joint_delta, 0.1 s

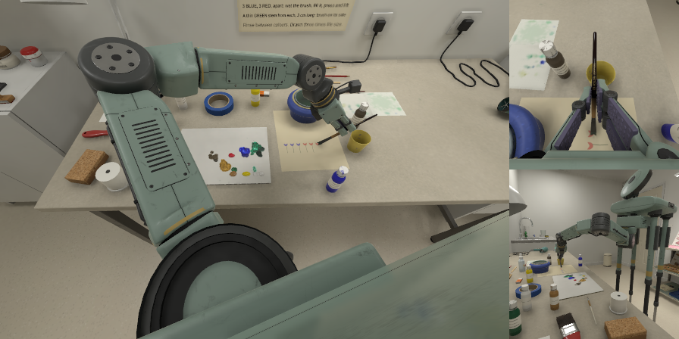R joints -17 107 98 111 57 37 27, 544 -441 84, -21 -64 -74, -95 30 1, 8. Torso joints 568. Base. Head -20 57. Camera 222 -24 534, 51 -19 -84, -34 -94 0

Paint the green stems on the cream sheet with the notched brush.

R507502509502509488491492 B500500500
